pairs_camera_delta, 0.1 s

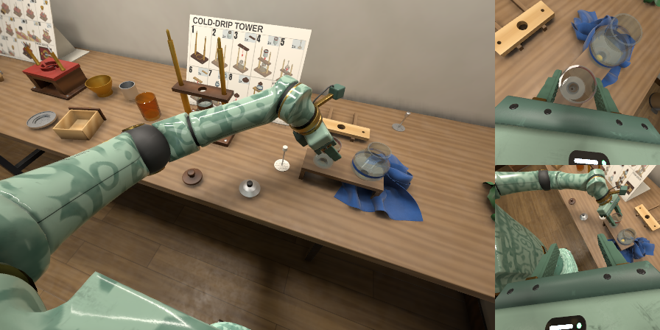R 271 -31 154, -60 10 79, 58 -63 52, 69. L 215 -46 573, 64 39 66, 17 76 -63, 55. Base. Camera 1330, 0 -63 -78

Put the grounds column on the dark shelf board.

R: position x=+0 y=+0 z=+0 rotation rx=+0.0 ry=+0.1 rz=+0.0 | L: position x=-1 y=-16 z=-19 rotation rx=+0.0 ry=-0.3 rz=-0.4 grip=-10 | base forward=+0 left=+0 turn_left=+0.0
